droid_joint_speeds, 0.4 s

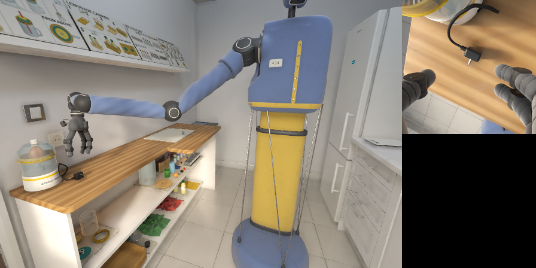R joints 40 34 30 53 59 -107 56, 726 -926 999, 19 9 -98, -90 -38 -21, 84, tips 0 -59 177, 15 45 178, -15 49 179. Torso joints 911. Base. Camera 1275 29 1328, -87 -41 -26, -43 91 0

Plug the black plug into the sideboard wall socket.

[0.44, 0.08, 0.34, -0.87, -0.30, 0.49, 0.15, 0.60, 0.000, 0.032, 0.000, 0.000, -0.006, 0.000, 0.000, -0.016, 0.000, 0.000, 0.000, 0.000, 0.000]
